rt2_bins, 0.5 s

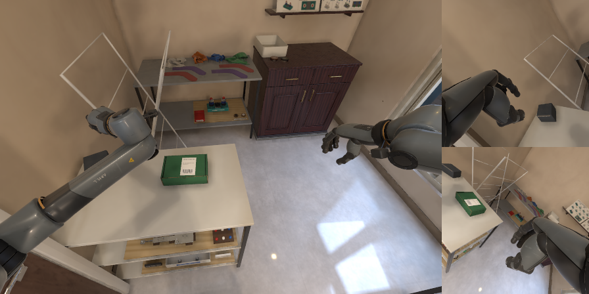R 518 -336 1246, 6 2 -100, 92 39 7, 31, tips 17 23 123, 26 70 125, 6 71 125, -15 71 121. L 615 365 1258, 30 39 -87, -44 -75 -49, 17, tips 17 -23 123, 26 -69 125, 6 -44 75, -13 -41 66. Base. Head 0 46. Camera 127 0 1676, 70 0 -72, 0 -100 0

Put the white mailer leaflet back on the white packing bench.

0 128 128 128 128 128 128 172 128 128 128 128 128 128 128 128 128 128 128 128 128 127 128 128 128 128 210 128 128 128 128 128 128 128 128 128 128 128 128 122 128 109 128 128
